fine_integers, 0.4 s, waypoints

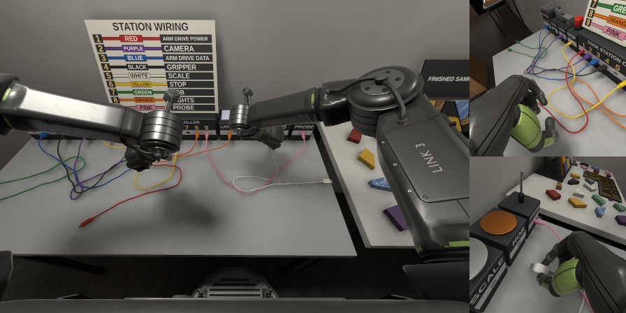R 575 -123 915, 39 0 -92, -1 -100 0, 4, tips 17 33 124, 18 60 125, 7 45 63, -10 42 56, -22 42 51. L 424 220 998, 30 -5 -95, -13 -99 2, 11, tips 18 -28 106, 18 -66 107, 6 -43 74, -10 -41 66, -22 -39 60. Base. Head 0 51. Camera 100 0 1414, 62 0 -78, 0 -100 0
57543,-12256,91525,30778,-138,6258,444,1685,3306,12385,1803,6009,12539,656,4490,6309,-1008,4248,5580,-2201,4206,5060,42393,21980,99791,30647,-1934,4706,1137,1762,-2821,10640,1767,-6601,10723,617,-4314,7396,-999,-4067,6598,-2156,-3889,5953,0,0,0,15,8970

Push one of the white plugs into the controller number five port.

57512,-12309,91532,30789,-144,6257,0,2038,5215,11679,1963,4077,11786,657,4447,6312,-1021,4269,5567,-2147,4163,5097,42368,21910,99814,30658,-1939,4706,1126,1747,-2822,10616,1752,-6566,10712,616,-4322,7414,-1002,-4074,6568,-2134,-3890,5954,94,4130,-2,17,8970
